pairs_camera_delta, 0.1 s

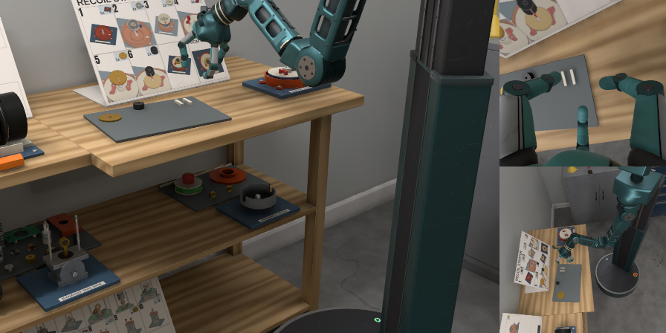R -123 -255 1733, -26 77 58, 94 33 -2, 63, tips 0 -46 152, 32 18 143, -32 18 143. Base. Camera 555, 2 -92 -40

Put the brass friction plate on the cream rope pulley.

position x=-49 y=+17 z=-31 rotation rx=-1.7 ry=-3.4 rz=+1.3 grip=-7 thumb thumb_x=+0 thumb_y=+8 thumb_z=-6 index index_x=-2 index_y=-1 index_z=-2 middle middle_x=+2 middle_y=-1 middle_z=-2 | base forward=+0 left=+0 turn_left=+0.0
